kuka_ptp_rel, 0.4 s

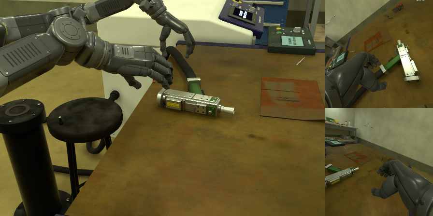R joints 111 9 -90 85 -126 49 -96, 604 167 234, 17 49 -86, 92 23 31, 51, tips 15 15 124, 21 81 125, 4 81 125, -12 82 122, -27 84 109. L joints 74 70 -40 73 74 -73 7, 577 549 152, 2 -9 -100, -99 -15 0, 59, tips 15 -10 124, 21 -84 126, 4 -85 125, -12 -85 122, -27 -87 110. Torso joints 168. Camera 827 -523 572, -24 84 -50, 97 26 -3

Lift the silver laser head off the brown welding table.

R: PTP_REL {A1 -0.04, A2 -0.25, A3 -0.09, A4 -0.55, A5 0.10, A6 -0.26, A7 -0.23}
R: GRIP(54.7)
L: PTP_REL {A1 1.21, A2 -9.15, A3 -1.76, A4 -15.21, A5 -3.25, A6 6.09, A7 -5.81}
L: GRIP(59.9)
